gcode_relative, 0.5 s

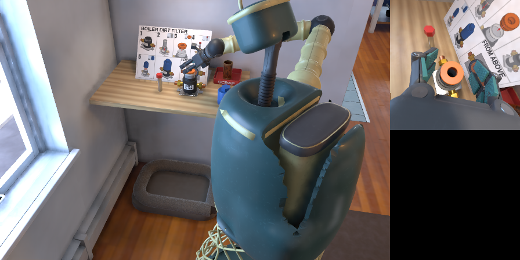R 756 -350 152, 74 6 -67, 8 -100 0, 79. Base. Camera -448 789 987, 57 -56 -60, -70 -71 0

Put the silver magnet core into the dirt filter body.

G91 G1 X26.6 Y38.8 Z21.9 A0.1 B-0.6 C-2.1 S79.4
